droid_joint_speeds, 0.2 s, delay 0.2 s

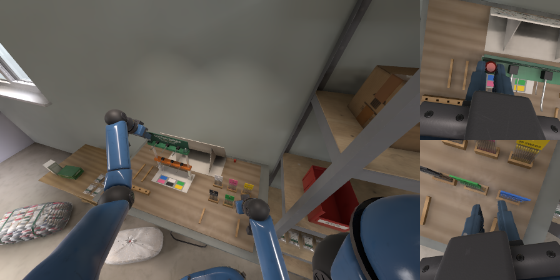R joints 2 -23 134 -1 -82 1, 387 -229 941, 48 -3 -88, -5 -100 1, 24. L joints 4 49 70 16 -93 -30, 770 201 1129, 44 -25 -86, -51 -86 -1, 15. Torso joints 743. Base. Head -12 44. Camera 111 -16 1673, 71 -15 -69, -20 -98 0

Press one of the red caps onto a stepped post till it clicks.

[-0.01, -0.01, 0.01, -0.01, 0.00, 0.01, 0.74, 0.00, -0.02, -0.01, 0.00, 0.03, -0.01, 1.00, 0.000, 0.000, 0.000, 0.00, 0.00, 0.00]
